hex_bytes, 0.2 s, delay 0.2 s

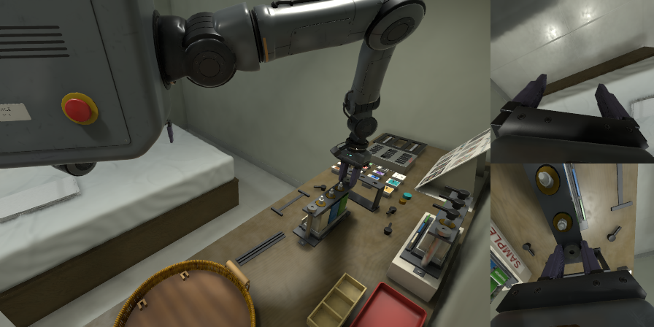R 361 479 692, 0 100 0, -57 0 82, 34. L -376 419 916, 0 100 0, -99 0 -13, 94. Base. Camera 1423, -1 51 86, 100 1 0

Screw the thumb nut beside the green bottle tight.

8017FC7FF7FF7FE45A955800800800800800800000800800800
